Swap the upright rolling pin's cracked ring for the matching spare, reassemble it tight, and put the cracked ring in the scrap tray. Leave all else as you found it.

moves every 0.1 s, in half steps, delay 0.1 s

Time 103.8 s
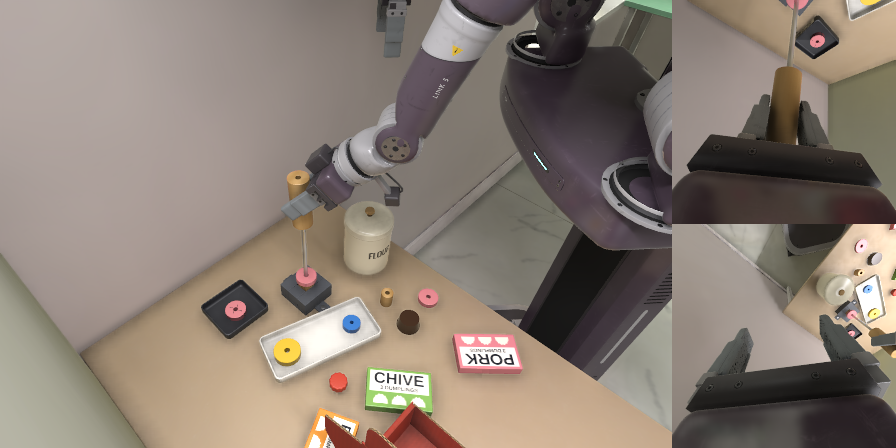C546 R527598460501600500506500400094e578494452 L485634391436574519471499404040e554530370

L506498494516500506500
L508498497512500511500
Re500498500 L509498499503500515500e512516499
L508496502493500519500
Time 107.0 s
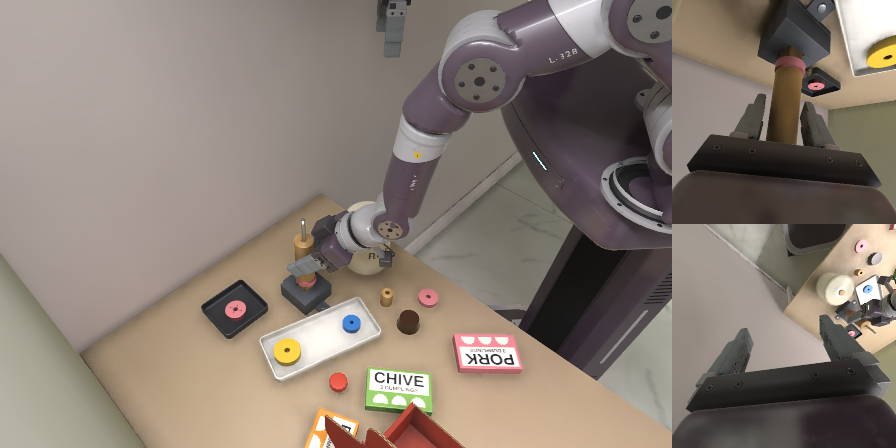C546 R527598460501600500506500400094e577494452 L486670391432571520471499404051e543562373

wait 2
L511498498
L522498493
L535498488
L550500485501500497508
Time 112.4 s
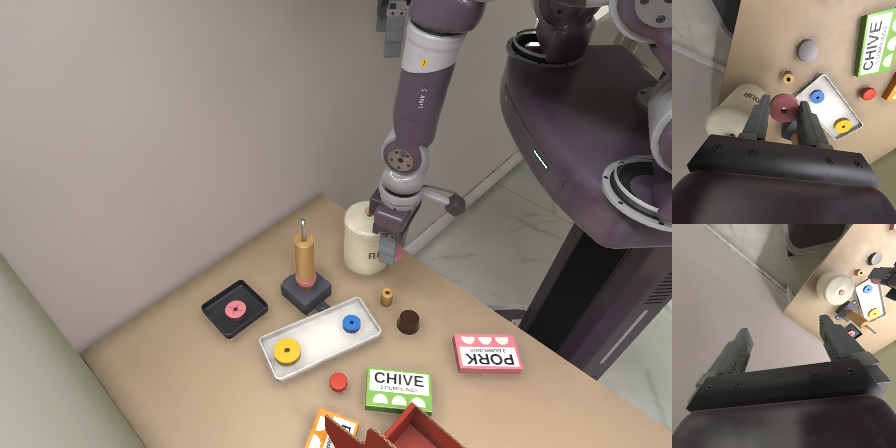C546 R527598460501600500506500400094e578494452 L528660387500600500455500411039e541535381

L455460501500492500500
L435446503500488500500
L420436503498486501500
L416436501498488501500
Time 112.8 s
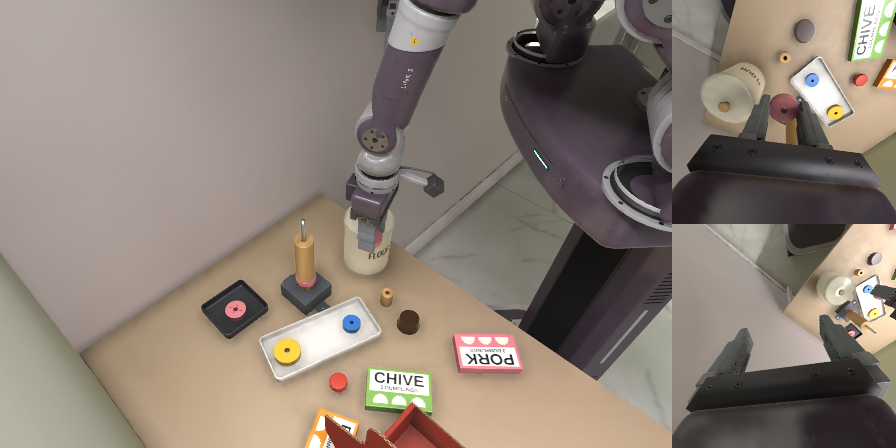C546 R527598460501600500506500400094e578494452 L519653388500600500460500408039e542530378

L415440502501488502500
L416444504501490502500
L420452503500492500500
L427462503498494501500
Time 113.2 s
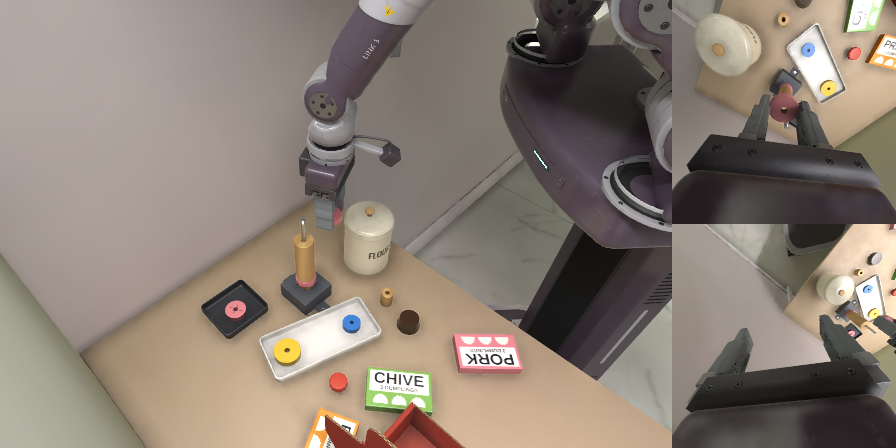C546 R527598460501600500506500400094e578494452 L498639389500600500469500405039e540527375

L448482501
L473500499
L492512498
L500514500
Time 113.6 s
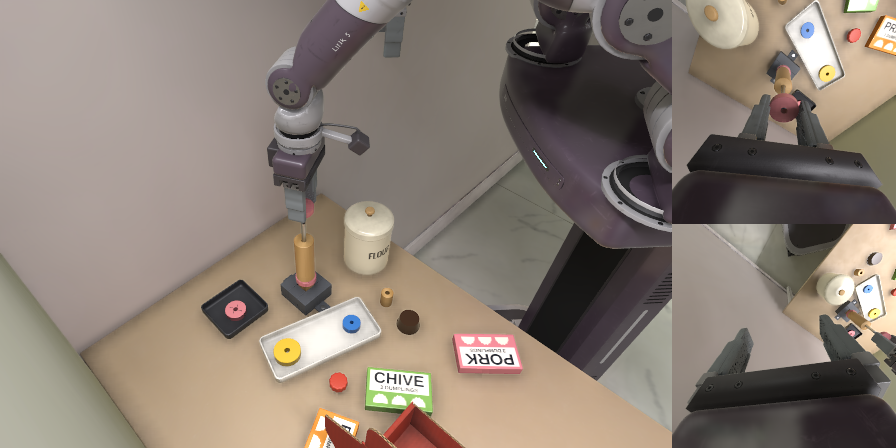C546 R527598460501600500506500400094e578494452 L489636389500600500470500404039e537530375

L502510499
L502504499
hold
hold
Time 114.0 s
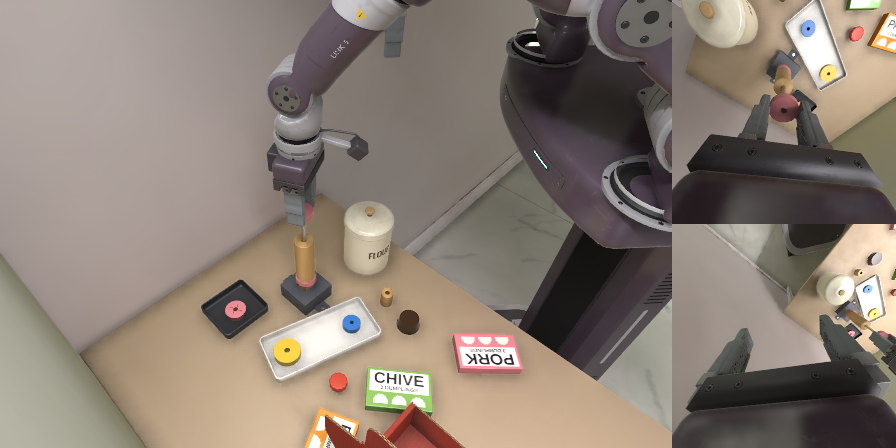C546 R527598460501600500506500400094e578494452 L489638390500600500470499404039e536531375

hold
L503500501
L504504499
L504508499502498499500
L503510498
L503510498
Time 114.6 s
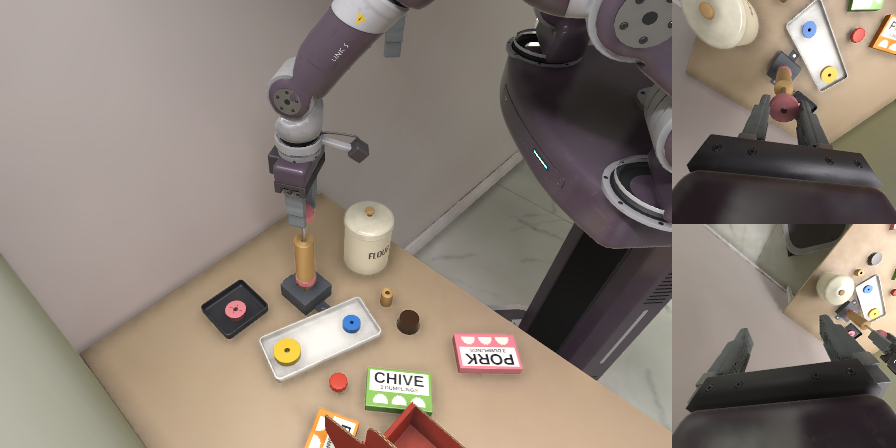C546 R527598460501600500506500400094e578494452 L489640390500600500471500404039e536532375

L502508499
L503506501
L502504499
L502504499
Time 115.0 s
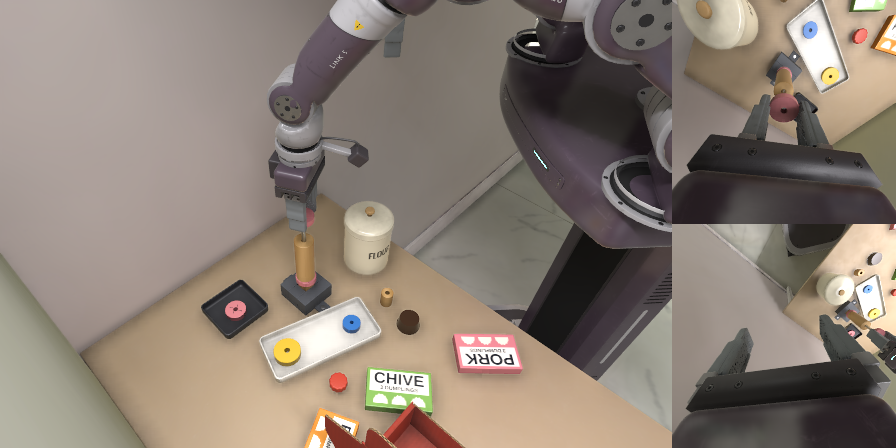C546 R527598460501600500506500400094e578494452 L489642390500600500471500404039e535533375

L502504499
L502504499498500497500
L502504499497500488500
L502504499502500489500
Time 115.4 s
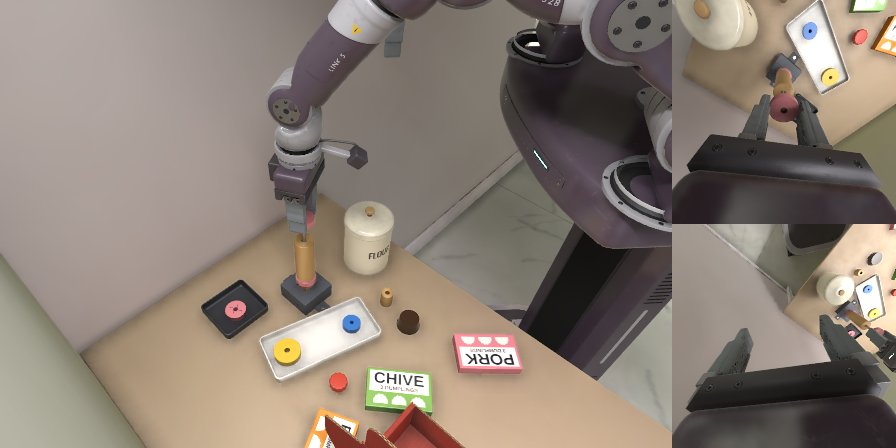C546 R527598460501600500506500400094e578494452 L489643389502600499471500404039e534535375

L502502499514500500500
L503500498515500514500
L503498498501500523500
L504498499488500518500
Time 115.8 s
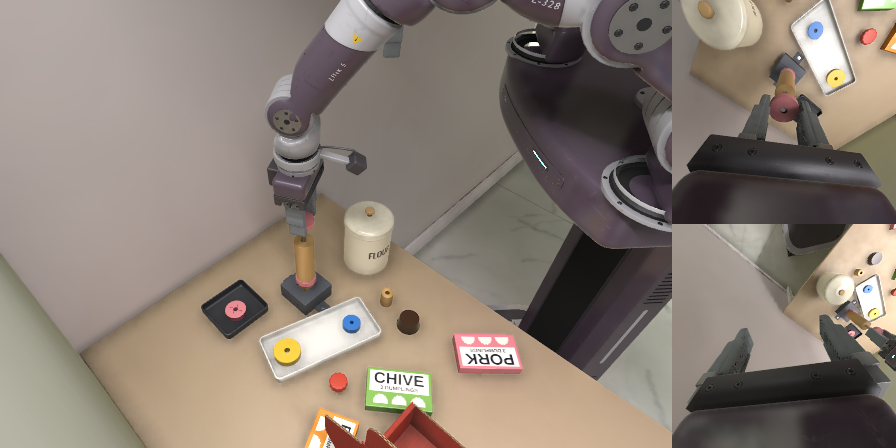C546 R527598460501600500506500400094e578494452 L489644389500600506471505404039e534535373

L502498503479500502500
L498500501484500491500
L499504498502500492500
L501504497511500495500
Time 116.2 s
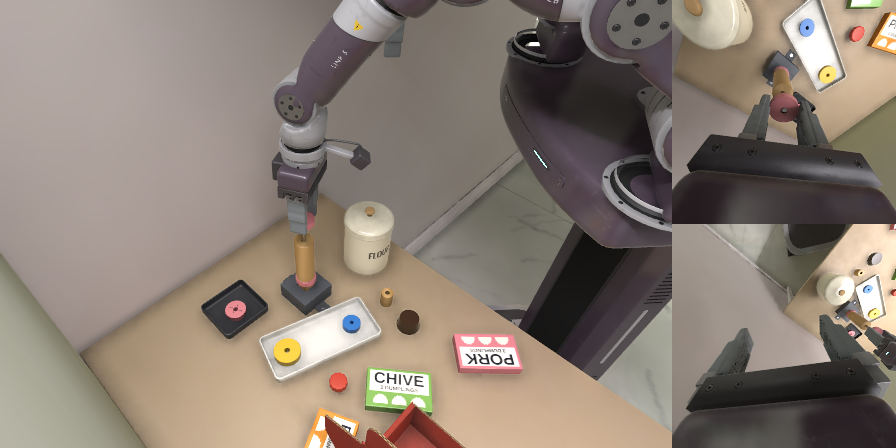C546 R527598460501600500506500400094e578494452 L489644390498600495471495404039e535535377

hold
hold
hold
hold
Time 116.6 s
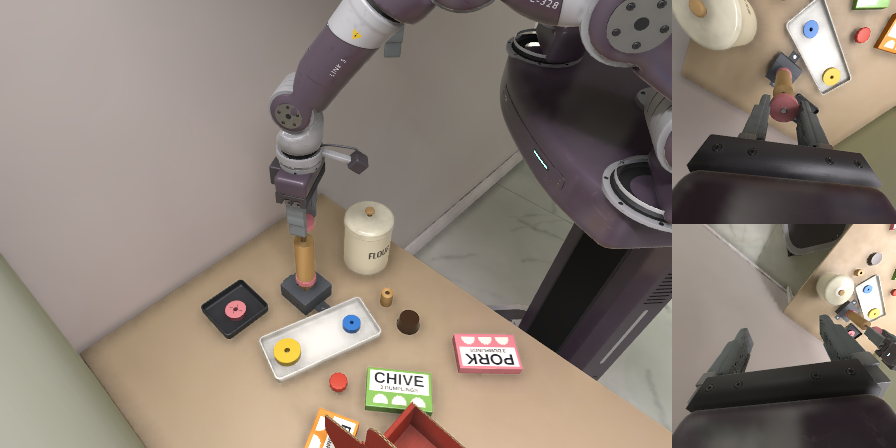C546 R527598460501600500506500400094e578494452 L489645389500600500471500404039e534535375

L502516499
L502534499
L503540498
L502534499
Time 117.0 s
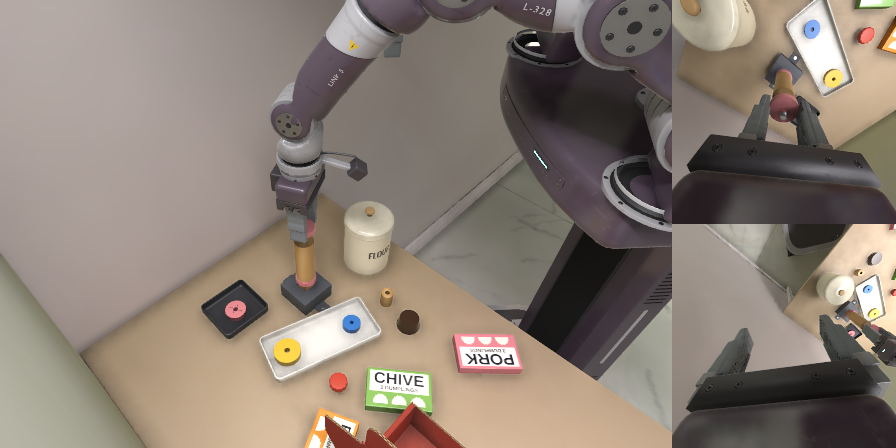C546 R527598460501600500506500400094e578494452 L489649390500600500471500404039e533538376

L502526499
L502518499
L502510499
hold
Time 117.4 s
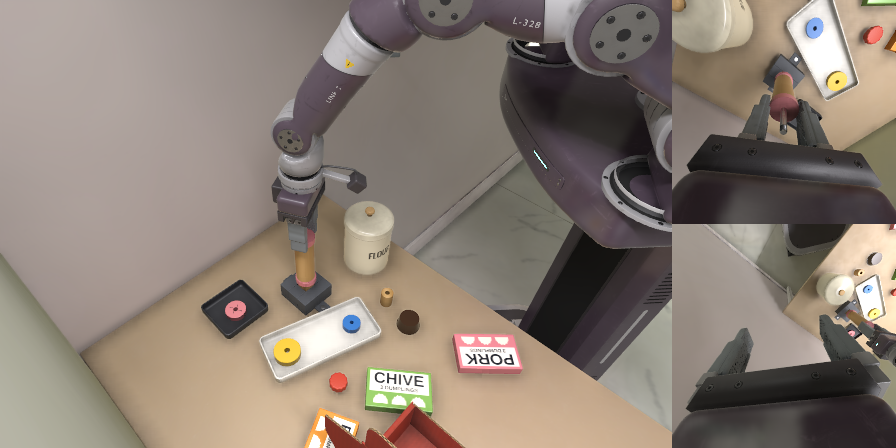C546 R527598460501600500506500400094e578494452 L489655389500600500471500404039e531543376

hold
L502498499500500500515
hold
hold
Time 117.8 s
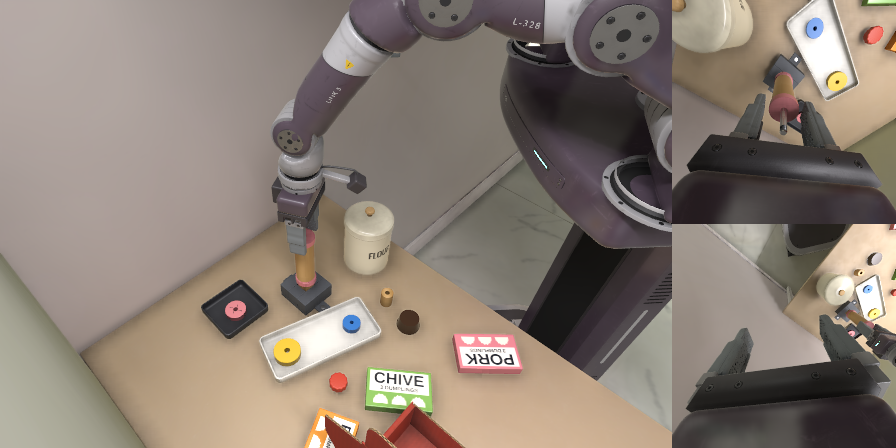C546 R527598460501600500506500400094e578494452 L489655389500600500471500404054e531543376

hold
hold
hold
L502476499
L502454499
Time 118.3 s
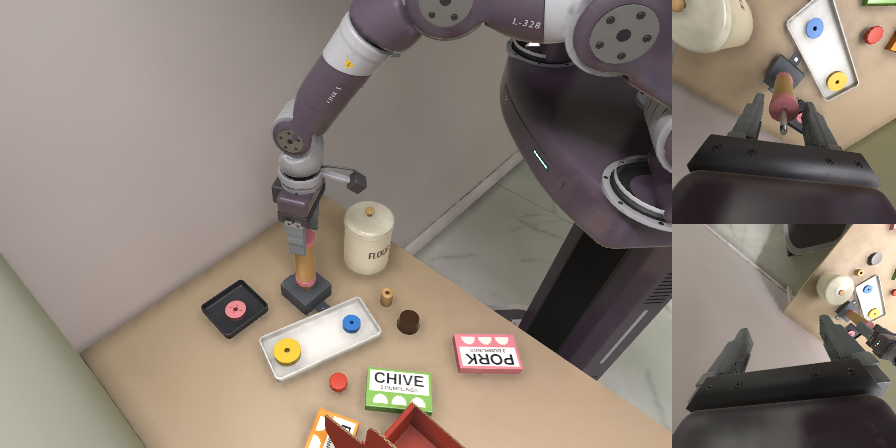C546 R527598460501600500506500400094e578494452 L489654389500600500471500404054e531543376

L502434499
L506434498500500500489
L521456498500502500500
L541492496500504500500
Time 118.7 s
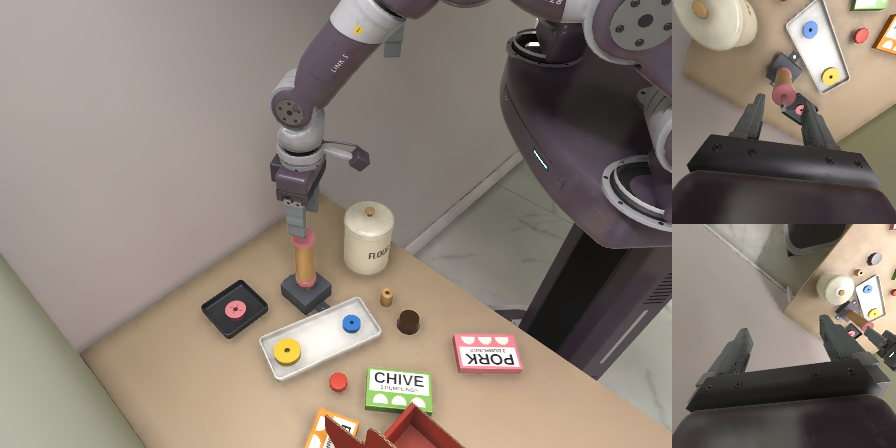C546 R527598460501600500506500400094e578494452 L490642389499600500471500404043e535534375

L563524494500510500500
L578544491500514500500
L585556491500518500500
L585562491499520498500
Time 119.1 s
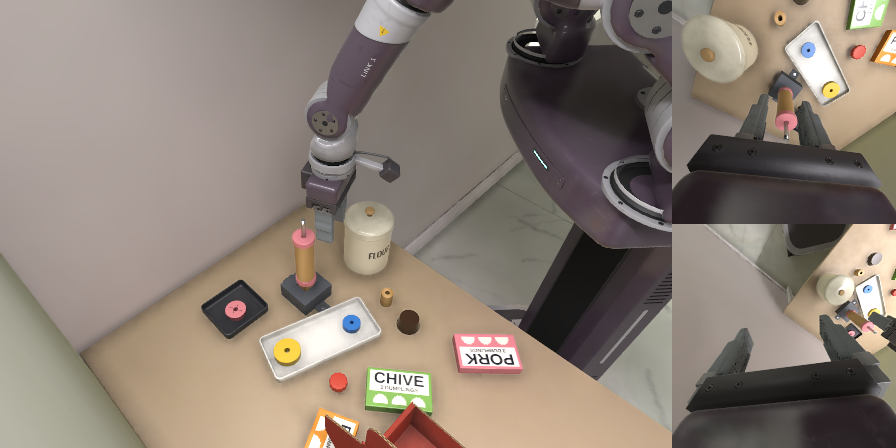C546 R527598460501600500506500400094e578494452 L503648388499600500464500407043e538531376

L581568491501522497500
L577574492502524499500
L571578491500524500500
L562580492500520500500
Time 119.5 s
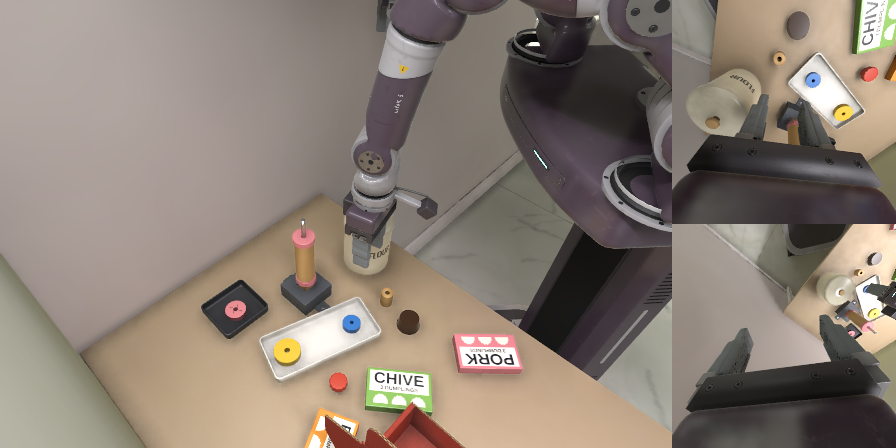C546 R527598460501600500506500400094e578494452 L519663386500600500449500414043e538537378

L549582494500516500500e483570518
L535580495501512502500e480572516
L519564499
L507544500
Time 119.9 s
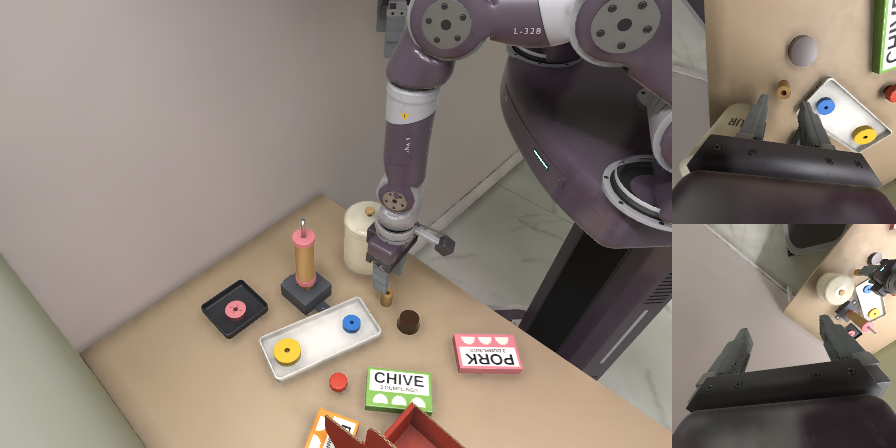C546 R527598460501600500506500400094e578494452 L528680385500600500440500420043e535551382

L502522499500500500500
hold
hold
hold
L502518499
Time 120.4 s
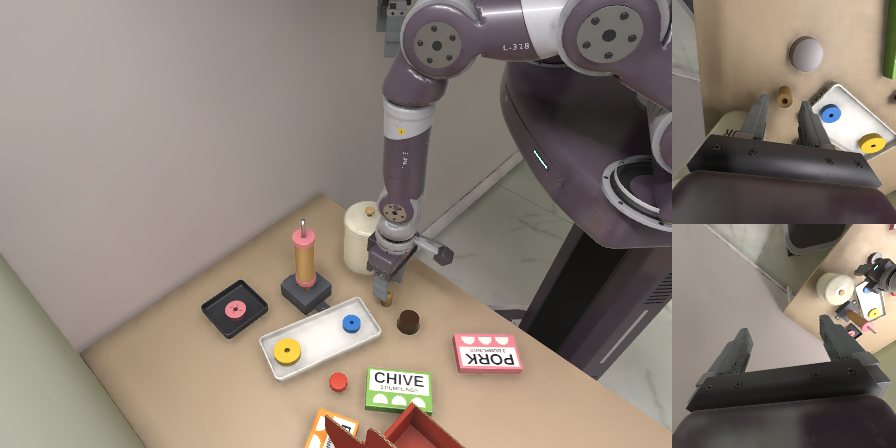C546 R527598460501600500506500400094e578494452 L529685385500600500440500420043e534557383

L502536496
L502540496
L502530499
L502516499501502502500
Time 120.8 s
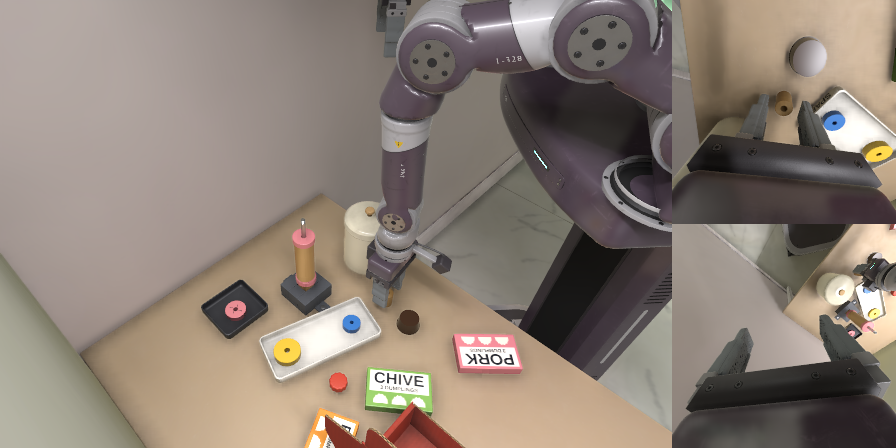C546 R527598460501600500506500400094e578494452 L529690385500600500440500420043e533563382

hold
L502500499
L500498500500500500475
L500498500
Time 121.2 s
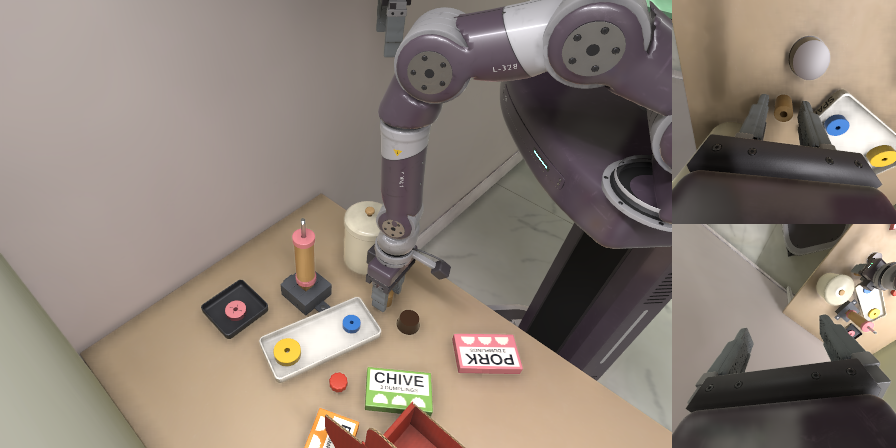C546 R527598460501600500506500400094e578494452 L529693385500600500439500421043e533566382

hold
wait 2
L503498501500500500494
hold
L502500499
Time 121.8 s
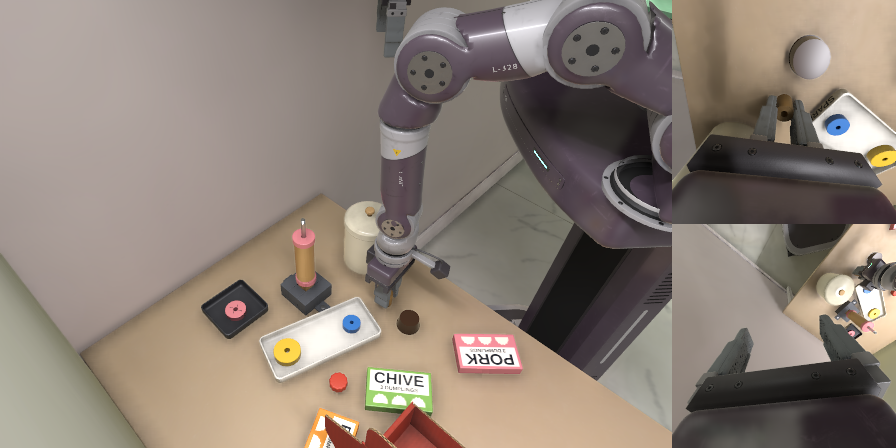C546 R527598460501600500506500400094e578494452 L529693385500600500439500421023e533565383

hold
L502496499
L502480499500498500500
L502460499500496500500
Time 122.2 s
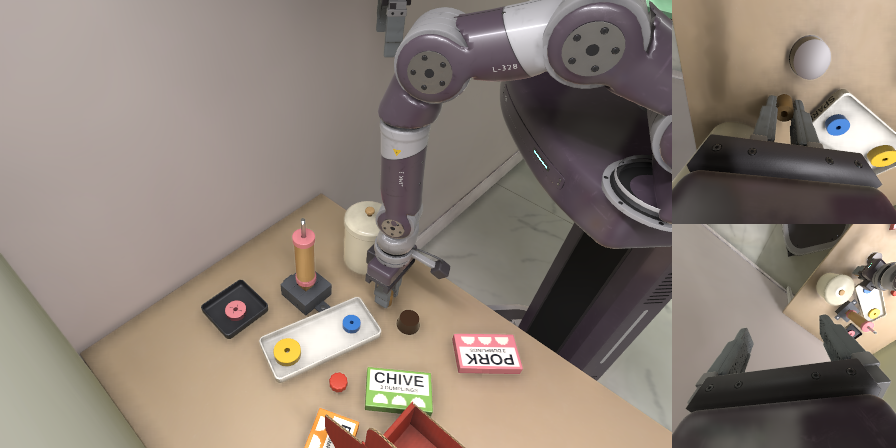C546 R527598460501600500506500400094e578494452 L529693385500600500439500421023e533565383

L497434499500494500500
L490412500500492500500
L483400500500490500500
L477400501500488500500
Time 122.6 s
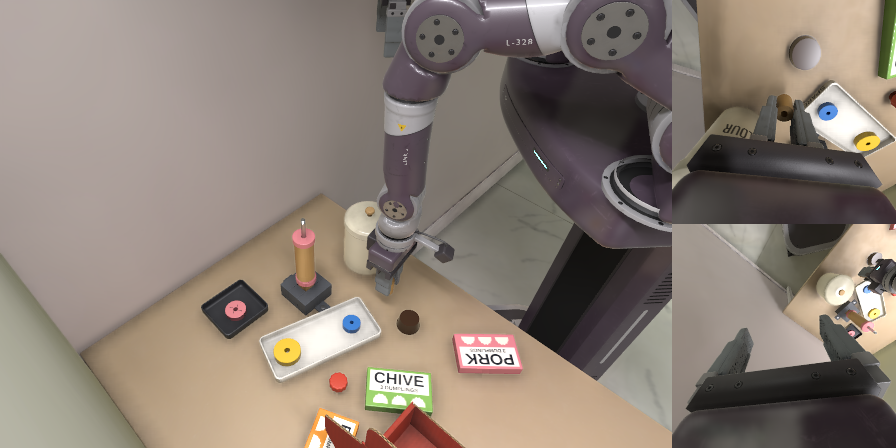C546 R527598460501600500506500400094e578494452 L528680385499600500442500418023e534553382

L468400502499484498500
L459402504499482498500
L450406505500482500500
L444412506500482500500
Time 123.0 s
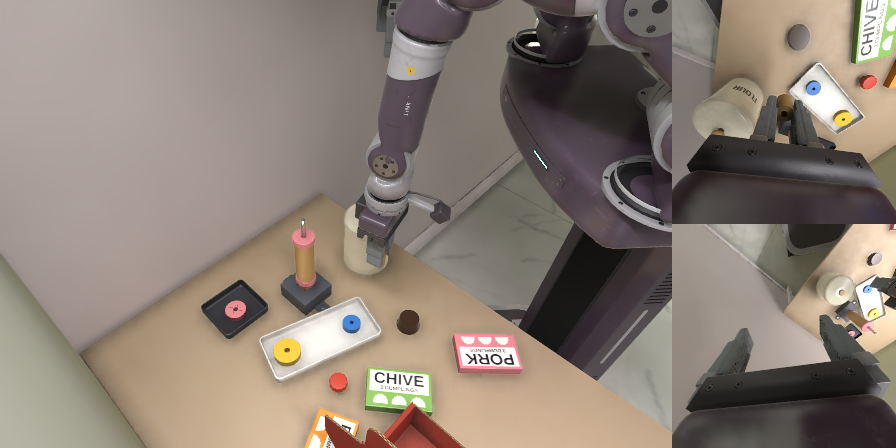C546 R527598460501600500506500400094e578494452 L521659386500600500451500413023e539535378

L435418508500482500500
L428422508500482500500
L421430508500484500500
L418438507500488500500
